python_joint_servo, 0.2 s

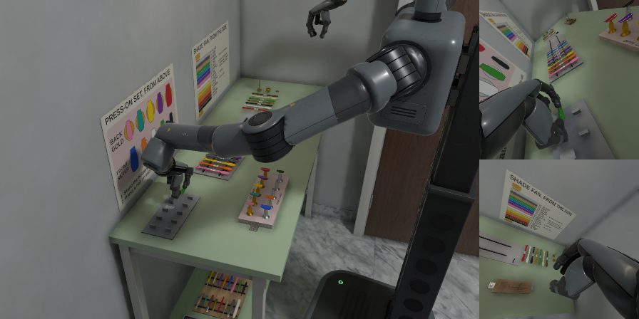R joints 76 132 -78 121 -83 50 -155, 436 -423 353, -1 0 -100, 97 -25 0, 22, tips 17 28 124, 25 66 125, 6 66 124, -13 40 66. L joints 48 53 -60 63 113 -56 -74, 615 288 24, 0 0 -100, -28 96 0, 10, tips 17 -28 107, 26 -64 108, 6 -44 71, -13 -40 64. Torso joints 740. Base. Camera -5 1107 790, 38 -75 -54, -89 -45 0
right.servo_j([1.321, 2.312, -1.367, 2.110, -1.454, 0.873, -2.700])
right.gripper.move(0.022)
right.move_thumb(0.017, 0.028, 0.124)
right.move_index(0.025, 0.066, 0.125)
right.move_middle(0.006, 0.066, 0.124)
right.move_ring(-0.013, 0.040, 0.066)
left.servo_j([0.844, 0.923, -1.044, 1.093, 1.978, -0.980, -1.288])
left.gripper.move(0.010)
left.move_thumb(0.017, -0.028, 0.107)
left.move_index(0.026, -0.064, 0.108)
left.move_middle(0.006, -0.044, 0.071)
left.move_ring(-0.013, -0.040, 0.064)
torso.move(0.740)
base.move(0.000, 0.000, 0.000)

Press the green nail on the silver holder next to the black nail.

right.move_thumb(0.017, 0.027, 0.124)
left.servo_j([0.846, 0.932, -1.041, 1.105, 1.978, -0.985, -1.280])
left.gripper.move(0.009)
left.move_index(0.025, -0.063, 0.108)
